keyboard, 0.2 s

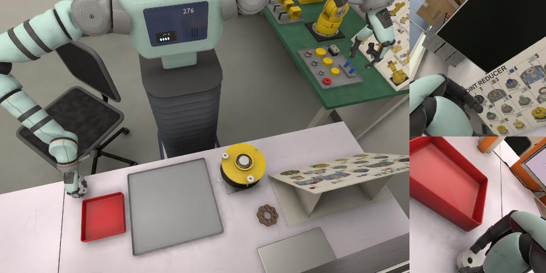R -444 814 242, 0 100 -1, -6 -1 -100, 12, tips 13 21 105, 13 53 106, 5 36 62. L 401 388 455, 0 100 0, -57 0 82, 20, tips 13 -16 105, 13 -62 106, 5 -36 62. Base. Camera 832, 0 86 50, 100 -1 0

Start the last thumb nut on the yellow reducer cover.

R> d3 r7 x12 thumb 2 12 -5 index 2 -12 -5 middle 0 0 -2
